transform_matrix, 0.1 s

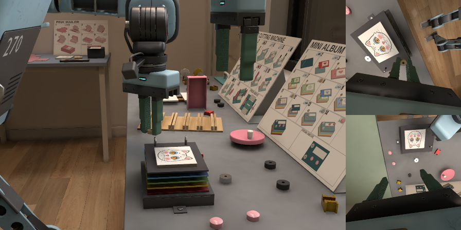R 527 -226 252, 0 0 -100, -20 98 0, 87. L 389 -107 111, 1 0 -100, -77 64 0, 17. Base. Camera 374 -842 348, 8 96 -27, 100 -8 0
right matrix: -0.981 -0.195 0.003 0.527 -0.195 0.981 0.002 -0.226 -0.004 0.002 -1.000 0.252; gripper: 0.087
left matrix: -0.640 -0.768 0.006 0.389 -0.768 0.640 -0.001 -0.107 -0.003 -0.005 -1.000 0.111; gripper: 0.017
base: 0.000 0.000 0.000

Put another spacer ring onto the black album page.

right matrix: -0.981 -0.196 0.003 0.527 -0.196 0.981 0.002 -0.226 -0.004 0.002 -1.000 0.252
left matrix: -0.640 -0.768 0.006 0.393 -0.768 0.640 0.000 -0.102 -0.004 -0.005 -1.000 0.107; gripper: 0.000
